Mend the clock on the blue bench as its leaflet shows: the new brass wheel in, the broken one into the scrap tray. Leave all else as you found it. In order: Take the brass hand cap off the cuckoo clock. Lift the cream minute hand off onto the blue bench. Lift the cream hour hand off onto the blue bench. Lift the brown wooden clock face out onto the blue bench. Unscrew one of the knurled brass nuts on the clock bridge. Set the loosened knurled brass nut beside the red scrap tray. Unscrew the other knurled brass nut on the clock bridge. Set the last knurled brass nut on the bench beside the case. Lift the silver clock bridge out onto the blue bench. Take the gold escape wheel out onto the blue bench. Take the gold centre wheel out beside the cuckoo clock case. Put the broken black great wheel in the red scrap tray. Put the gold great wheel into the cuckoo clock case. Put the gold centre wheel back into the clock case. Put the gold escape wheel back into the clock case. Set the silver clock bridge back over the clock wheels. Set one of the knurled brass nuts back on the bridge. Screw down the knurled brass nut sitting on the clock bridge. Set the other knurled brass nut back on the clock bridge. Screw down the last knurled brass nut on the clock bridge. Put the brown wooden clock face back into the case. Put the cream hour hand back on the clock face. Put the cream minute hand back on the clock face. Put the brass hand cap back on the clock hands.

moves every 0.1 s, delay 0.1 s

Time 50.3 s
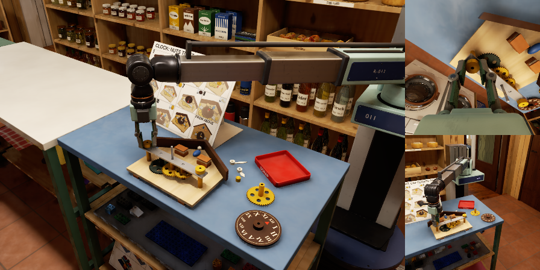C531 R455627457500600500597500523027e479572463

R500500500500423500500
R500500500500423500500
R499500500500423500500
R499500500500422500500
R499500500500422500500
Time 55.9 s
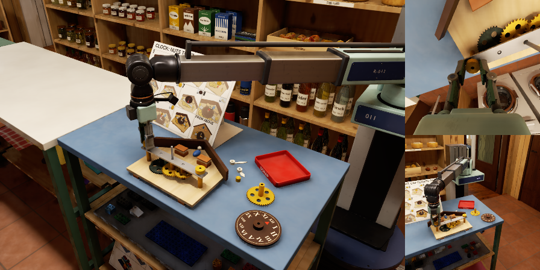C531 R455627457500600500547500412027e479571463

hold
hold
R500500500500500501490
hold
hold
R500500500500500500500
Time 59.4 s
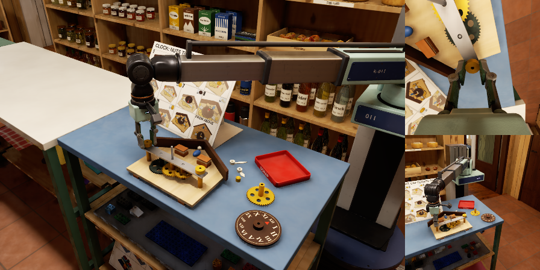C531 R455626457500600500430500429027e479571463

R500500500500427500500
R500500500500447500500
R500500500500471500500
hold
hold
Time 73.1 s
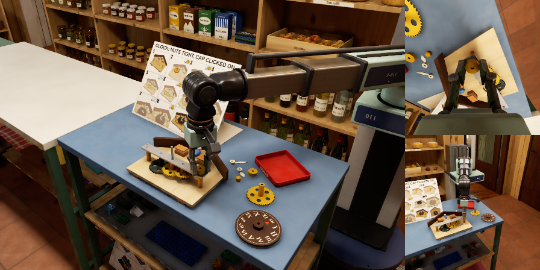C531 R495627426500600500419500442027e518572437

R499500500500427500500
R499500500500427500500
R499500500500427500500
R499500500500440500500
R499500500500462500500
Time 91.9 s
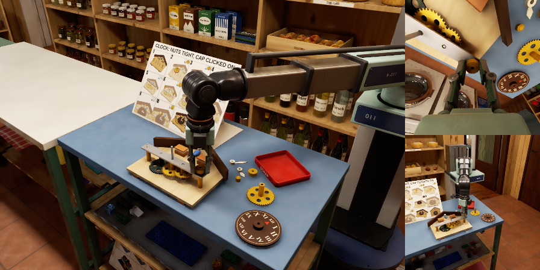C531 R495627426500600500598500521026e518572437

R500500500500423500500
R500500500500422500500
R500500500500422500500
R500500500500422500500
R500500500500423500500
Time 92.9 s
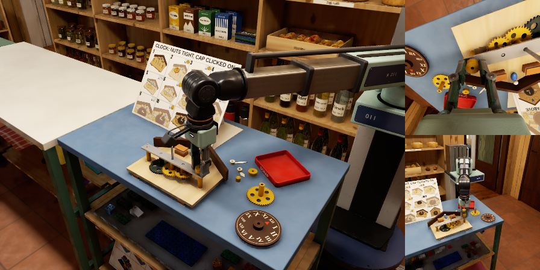C531 R495627426500600500423500563026e518572437

R500500500500423500500
R500500500500423500500
R500500500500423500500
R500500500500422500500
R500500500500422500500
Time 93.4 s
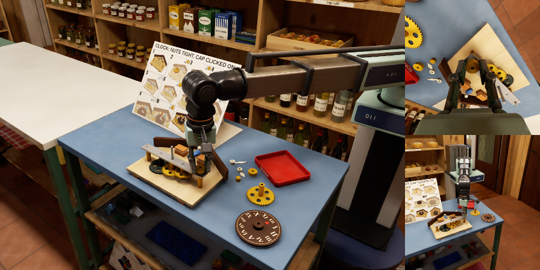C531 R495627426500600500409500458026e518572437

R500500500500422500500
R500500500500423500500
R500500500500423500500
R500500500500427500500
R500500500500447500500
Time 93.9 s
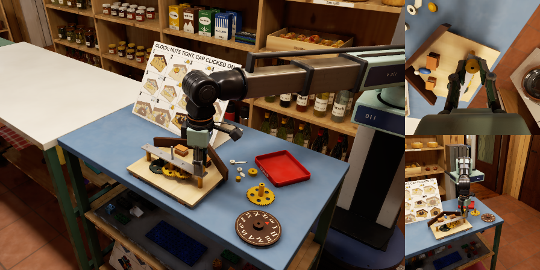C531 R495626426500600500497500400026e518572437

hold
R500500500500489500500
hold
hold
hold
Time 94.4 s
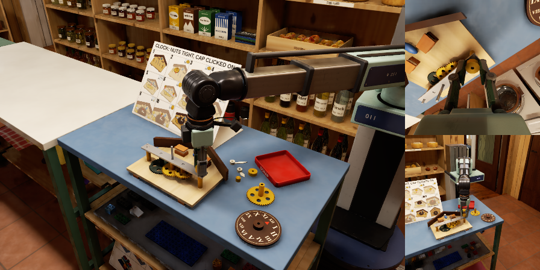C531 R495626426500600500523500403026e518572437

R500500500500505500510
R500500500500512500509
R500500500500532500500
R500500500500553500500
R500500500500568500500
R500500500500574500500
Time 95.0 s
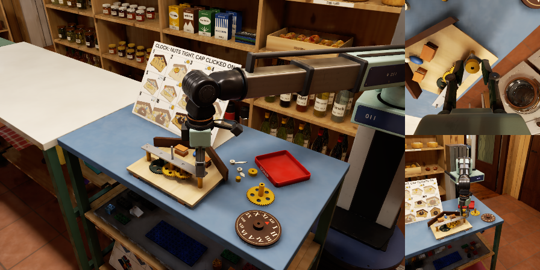C531 R495626426500600500492500400035e518572437

R500500500500575500500
R500500500500576500500
R500500500500576500500
R500500500500576500500
R500500500500576500500
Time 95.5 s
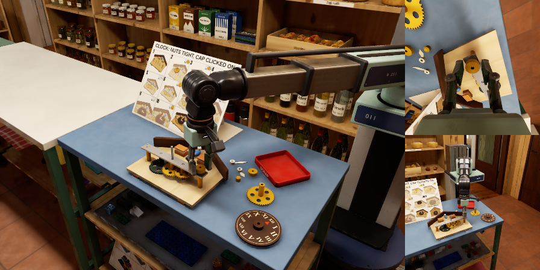C531 R495626426500600500408500460035e518572437

R500500500500576500500
R500500500500577500500
R500500500500577500500
R499500500500576500500
R500500500500576500500
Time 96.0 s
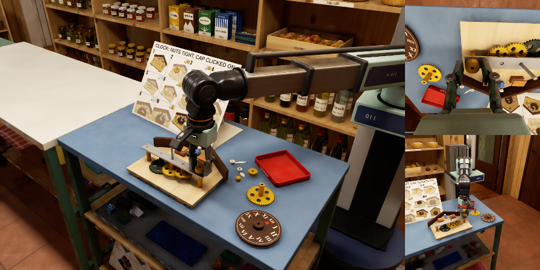C531 R495626426500600500431500573035e518572437

R500500500500576500500
R500500500499576500500
R500500500499576500500
R500500500500576500500
R500500500500577500500
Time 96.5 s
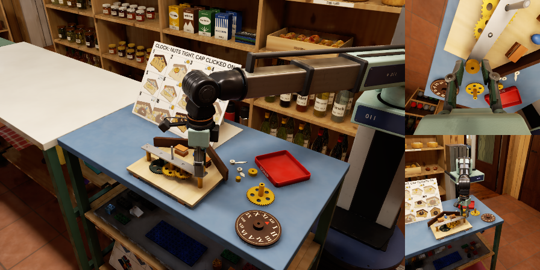C531 R495627426500600500533500594035e518572437

R500500500500577500500
R500500500500576500500
R500500500500576500500
R500500500500576500500
R500500500500576500500
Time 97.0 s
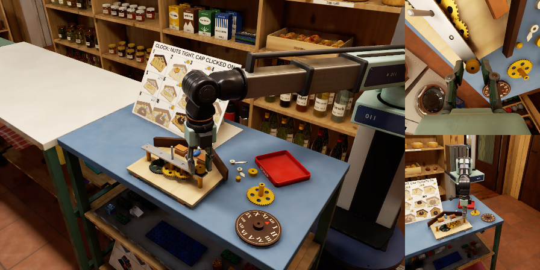C531 R495627426500600500599500512035e518572437

R500500500500576500500
R500500500500573500485
R500500500500552500500
R500500500500528500500
hold
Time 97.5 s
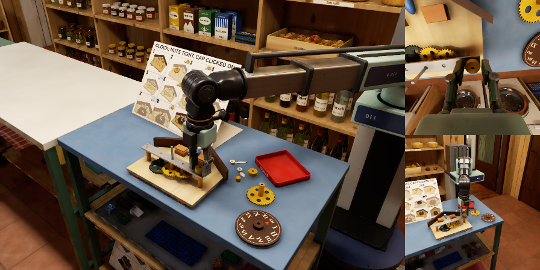C531 R495627426500600500567500425027e518572437

hold
hold
R500500500500500501492
hold
hold
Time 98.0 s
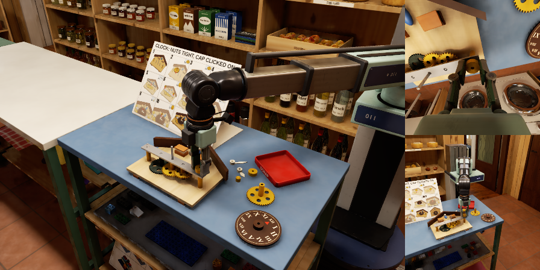C531 R495627426500600500563500422026e518572437

R500500500500500500500
hold
R500500500500487500500
R500500500500463500500
R500500500500441500500
R500500500500429500500
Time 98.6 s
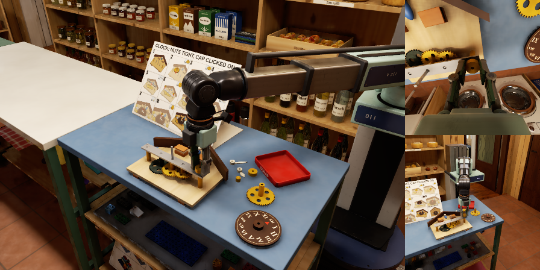C531 R495626426500600500579500439026e518572437

R500500500500425500500
R500500500500423500500
R500500500500423500500
R500500500500422500500
R499500500500423500500
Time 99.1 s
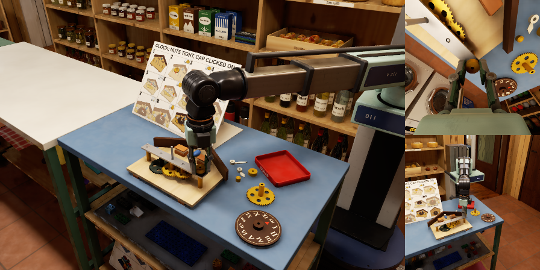C531 R495626426500600500591500542026e518572437

R499500500500423500500
R499500500500423500500
R499500500500422500500
R499500500500422500500
R499500500500422500500
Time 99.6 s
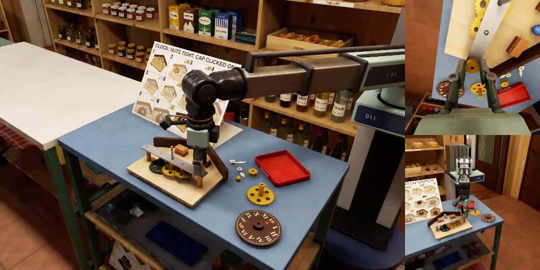C531 R495626426500600500513500599026e518572437

R499500500500423500500
R499500500500423500500
R499500500500423500500
R499500500500422500500
R499500500500422500500
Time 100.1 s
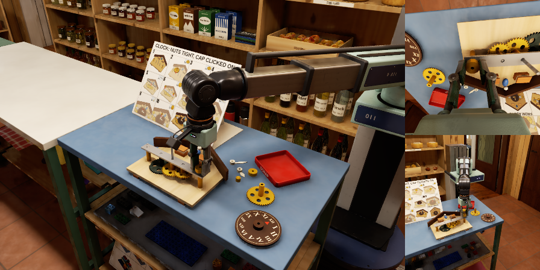C531 R495626426500600500411500545026e518572437

R500500500500422500500
R500500500500423500500
R500500500500423500500
R500500500500423500500
R500500500500422500500
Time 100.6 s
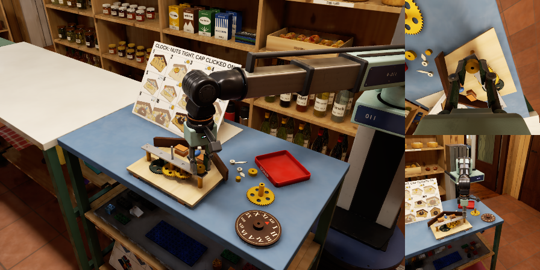C531 R495626426500600500421500439026e518571437

R500499500500422500500
R500497500500422500500
R500496500500436500500
R500497500500460500500
hold
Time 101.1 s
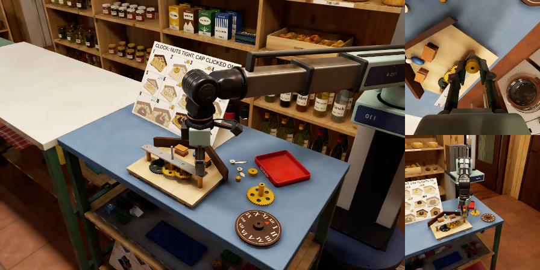C531 R495625426500600500513500401026e518571437

hold
hold
hold
R500493500
R500486499500501500500
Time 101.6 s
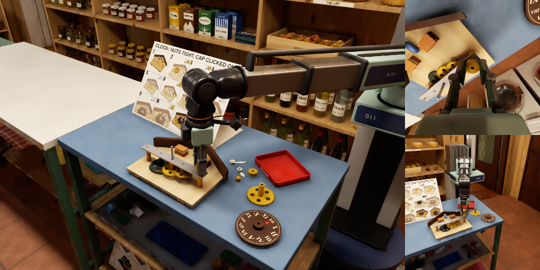C531 R495625426500600500522500403026e518570437

R501478497500507500500
R502477493500514500500
R503485485500519500500
R505498477500521500500
R506512471500522500500
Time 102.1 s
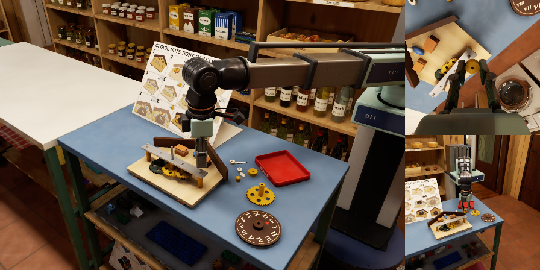C531 R496618422500600500504500400026e518564433

R507522468500522500500
R507530468500522500500
R506538471500522500500
R504545477499521500500
R503548485499518500500
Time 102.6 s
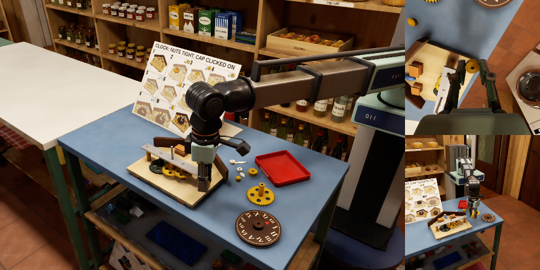C531 R499629410500600500475500403026e520572424

R502542492499513500500
R501532496500508500500
R500521499
R500513500
R500507500
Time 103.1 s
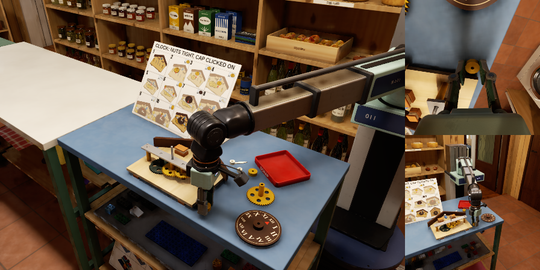C531 R499644408500600500460500408026e520587420

hold
hold
R500500500500500500514
hold
hold
hold
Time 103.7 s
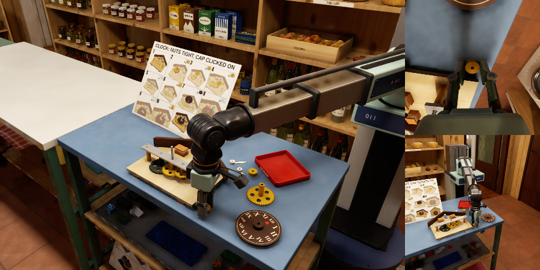C531 R499645408500600500460500408041e521588420

R500499500
R500492500
R500482500
R499465502500502500500
R497451505500503500500
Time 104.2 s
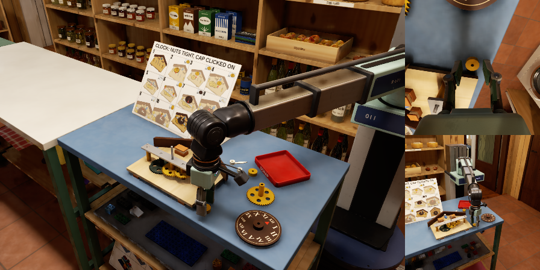C531 R499640408500600500460500408041e520583421

R491446512500505500500
R485451521500506500500
R476465533500507500500
R469479544500507500500
R464489551500507500500
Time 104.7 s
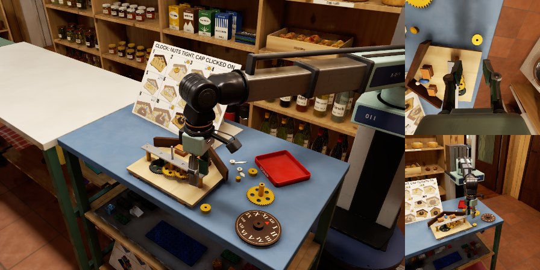C531 R493622416500600500453500412040e517569426

R462494554500508500500
R462498554500508500500
R465504550500508500500
R473514538500508500500
R483521524501507500500
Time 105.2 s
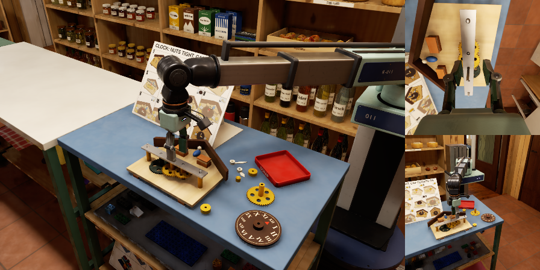C531 R478621437500600499443500418040e503567445

R492523512
R497519505
R499511502500501501500
R500505500
hold
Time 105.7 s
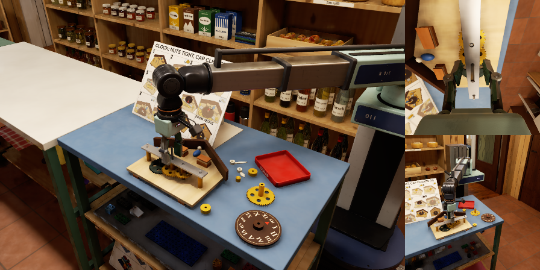C531 R475629442500600500439500421041e499573450

R500501499500500500500
hold
hold
R500500500500500500480
hold
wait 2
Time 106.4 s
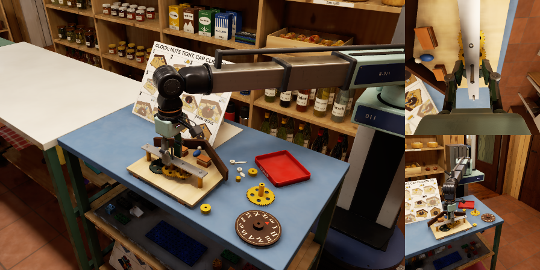C531 R475629442500600500439500421027e499574450

hold
hold
R500495500
R500487500500500500490
R500474500
R500459500
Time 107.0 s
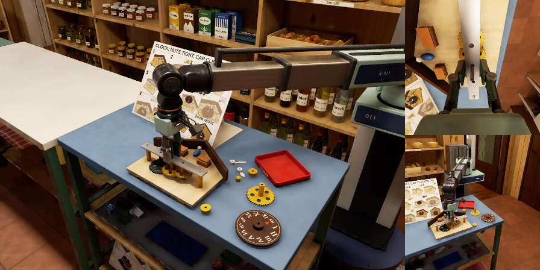C531 R475626442500600500439500421028e499571450

R504453499500507500500
R513459497500518500500
R527473493500528500500
R544488489500533500500
R557500485500532499500
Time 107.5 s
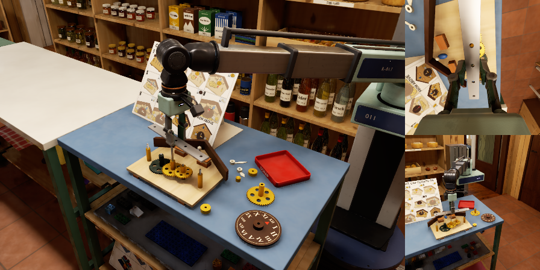C531 R482612440499600500420499439028e506558449

R564508484500529499500
R566512483500525499500
R565514483500523500500
R565515483500521500500
R565516484500521500500
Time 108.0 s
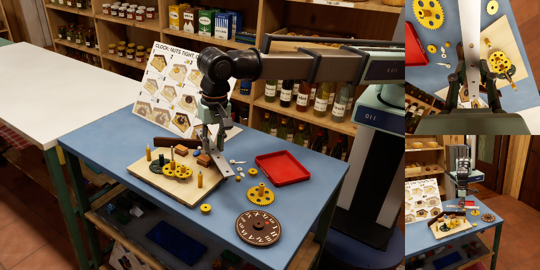C531 R509616433500600500404500473028e532563443

R566515483500521500500
R565515483499521500500
R565515483499520500500
R565516483499520499500
R566516483500521499500
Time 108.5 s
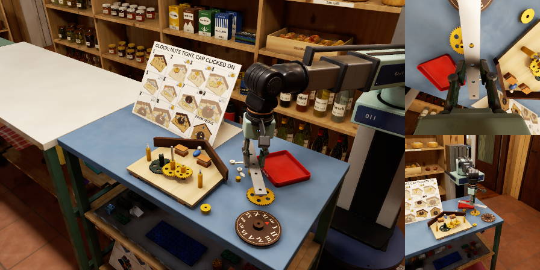C531 R534623426499600500400499500028e553568440

R565517483500522499500
R564519484500525500500
R562522484500529500500
R554526487500532500500
R540531490499532499500
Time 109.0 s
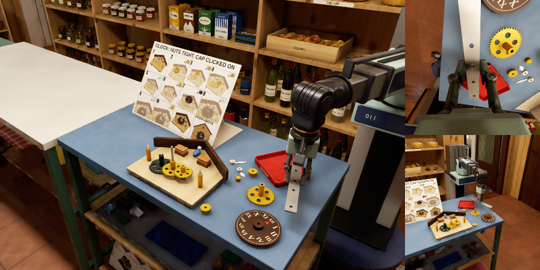C531 R563632418499600501409499541028e583577434

R523532494499526499500
R511531497499516499500
R504525499
R501518500
R500510500
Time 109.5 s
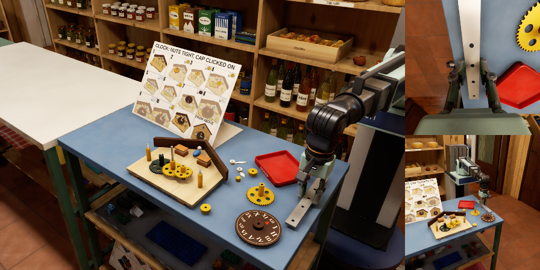C531 R569644417500600500421500561028e588586434

hold
R500501500
hold
hold
R500501500500500500512
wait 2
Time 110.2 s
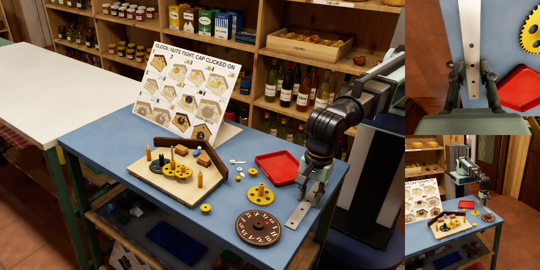C531 R569646417500600500421500561036e588588434

hold
R500496500500500500488
R500489500
R495480502500492500500
R485473504500479500500
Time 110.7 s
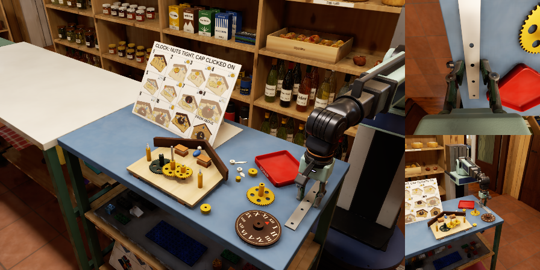C531 R569644417500600500421500561027e588587434

R471470507500469500500
R457471509500466500500
R447474511500468500500
R441477512500472500500
R438480513500475500500
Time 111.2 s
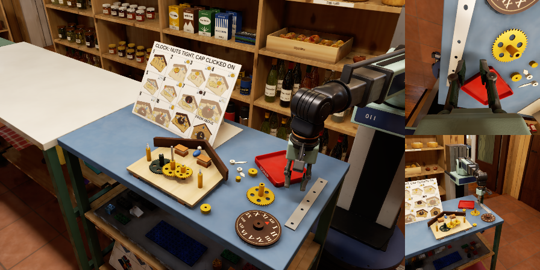C531 R554632420500600500403500523028e571576436

R437483514500477501500
R437485514500477501500
R437487514501478501500
R437488514501478500500
R436490514500478500500
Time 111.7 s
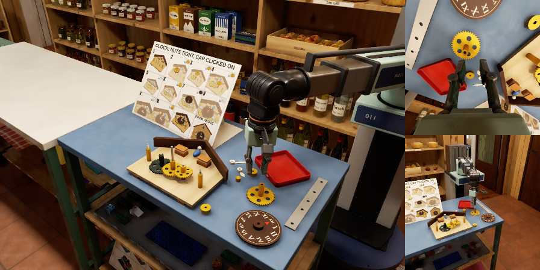C531 R528625426500600500401500489028e547570439

R436491514500477500500
R436493514500477501500
R436496514500476501500
R436499514500474501500
R439504513500468500500
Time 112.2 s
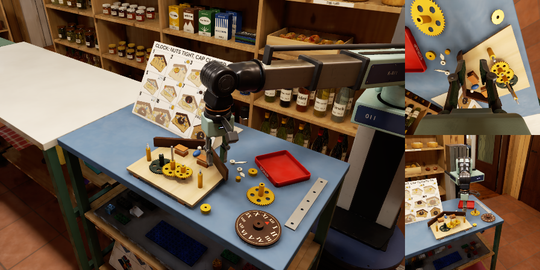C531 R501622432500600500410500457028e521568443

R447511511500460500500
R461519508500463501500
R478526505500475501500
R491527503
R498522501
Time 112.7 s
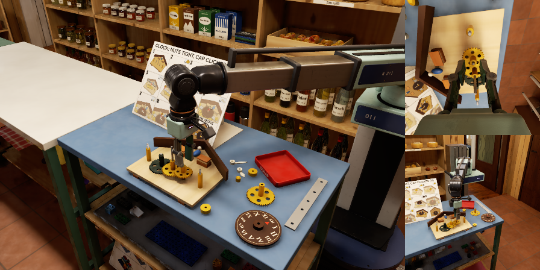C531 R483629436500600500438500421028e506574445

R500515500
hold
hold
hold
hold
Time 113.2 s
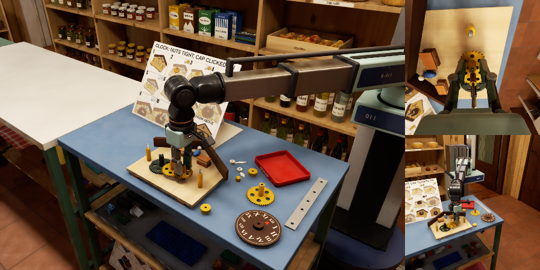C531 R483633436500600500439500421028e506578445

R500500500500500500481
hold
hold
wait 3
R500496500
R500489500
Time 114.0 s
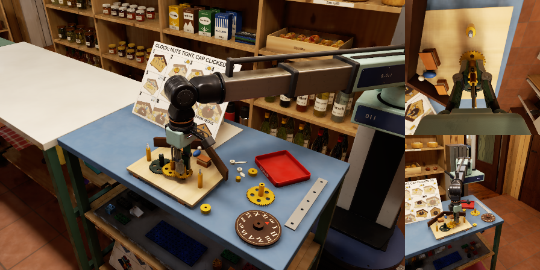C531 R483633436500600500439500421014e506578445

R500477500
R500462500
R501455498
R504454495
R511462487
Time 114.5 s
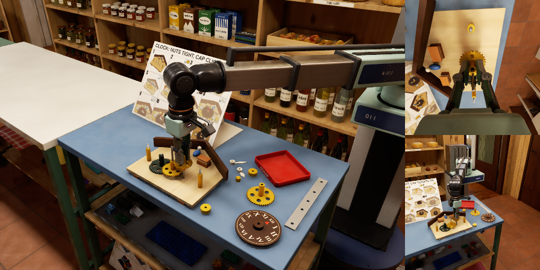C531 R483621436500600500439500421014e507565445

R521472475
R530484464
R536496457
R538507454
R538518455
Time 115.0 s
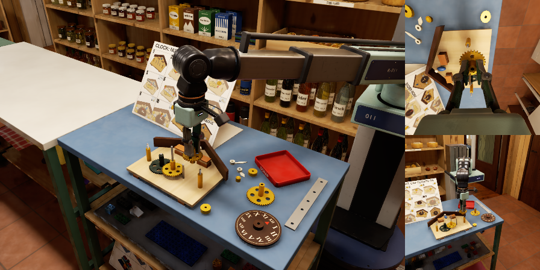C531 R492612425500600500439500421014e514559436

R535527457
R533534460
R529541465
R524545472
R516543480
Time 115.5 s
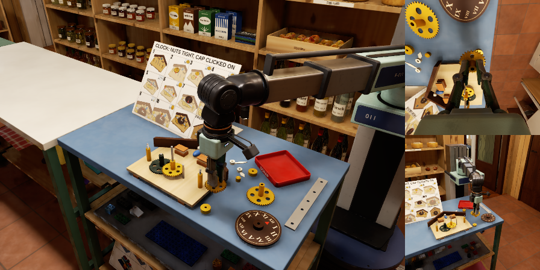C531 R507625406500600500439500421014e529572418

R509535489
R504525495
R501516499
R500509500
R500505500
